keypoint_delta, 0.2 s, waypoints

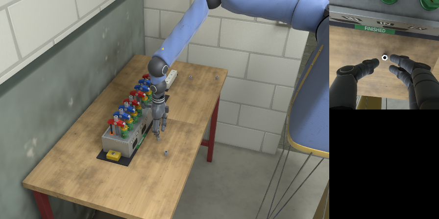R -25 1098 1306, 0 100 -1, 26 1 97, 25, tips 0 -24 177, 15 23 178, -15 24 178. Base. Camera 1162, 0 60 80, 100 0 0

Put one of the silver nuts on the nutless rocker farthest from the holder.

R499512499508500505492500495t500503499i500498500m500498499 B500500500
